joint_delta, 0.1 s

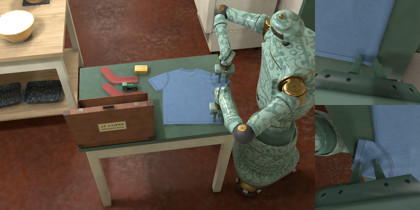R joints 100 40 -113 134 -134 89 -19, 339 -147 14, 0 -1 -100, 100 1 0, 31. L joints 89 41 -98 123 103 -99 25, 395 147 14, 0 0 -100, -100 -1 0, 31. Torso joints 252. Base. Camera 687 1314 1542, 2 -64 -77, -100 -1 -2

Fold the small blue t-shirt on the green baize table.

R498498500496500499499493 L496501502498497505494493 B500500500
